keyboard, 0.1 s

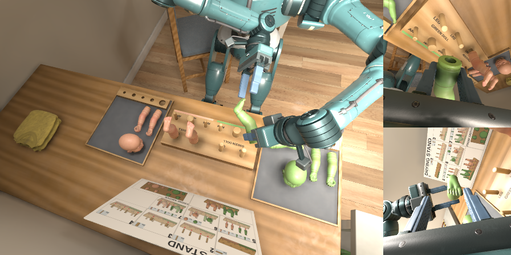R 122 482 346, -26 31 -92, -32 87 38, 56. L 136 544 236, -37 86 34, -90 -25 -36, 35. Base. Camera 755, -8 90 44, 100 8 0

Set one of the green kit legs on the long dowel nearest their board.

L> a3 r7 w8 i1 q1 j1 x34
